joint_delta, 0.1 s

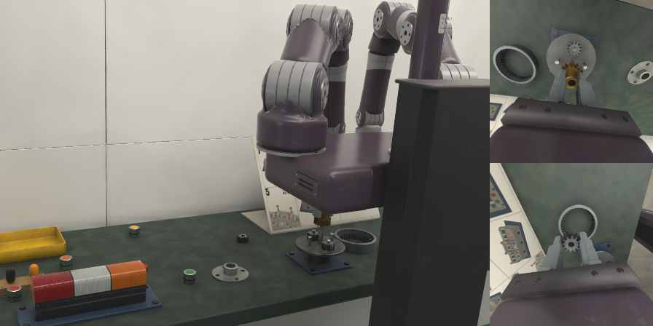R joints 14 47 21 103 1 8 -106, 402 -277 151, 0 0 -100, -100 0 0, 33. L joints -46 47 31 83 1 19 46, 335 -100 142, -1 1 -100, 0 100 1, 23. Torso joints 942. Base. Camera -812 741 638, 86 -45 -26, -45 -89 6

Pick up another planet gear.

R500500500500500500500490 L501528503481512487488477 B500500500
